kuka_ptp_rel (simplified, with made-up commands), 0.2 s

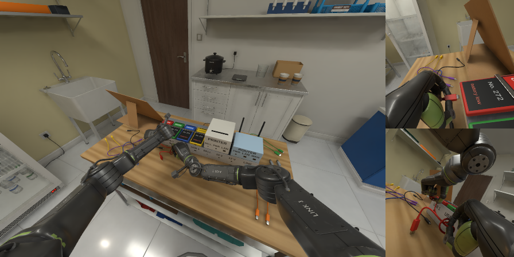R joints 63 4 -106 62 -50 -33 139, 600 152 54, 51 51 -69, 62 34 71, 0, tips 19 40 105, 20 49 106, 7 45 62, -10 43 56, -22 42 51. L joints 57 18 -58 58 2 -87 127, 680 282 74, 48 6 -87, -7 -99 -11, 0, tips 15 -36 104, 18 -57 109, 6 -45 62, -10 -43 56, -22 -41 51. Torso joints 468. Base. Head 4 39. Camera 111 7 628, 77 5 -63, 7 -100 0

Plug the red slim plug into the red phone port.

L: PTP_REL {A1 0.25, A2 -0.41, A3 0.01, A4 -0.80, A5 -0.06, A6 0.32, A7 -0.06}
